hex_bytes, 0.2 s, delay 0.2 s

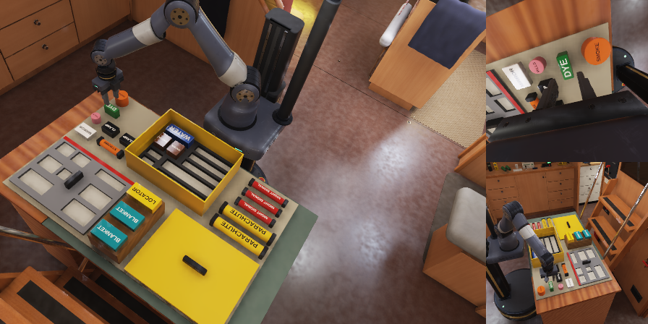R -315 1081 981, 1 100 0, 53 -1 85, 40. Base. Camera 1191, 16 81 56, 98 -19 0

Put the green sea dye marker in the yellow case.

807801832800800800A40800800800
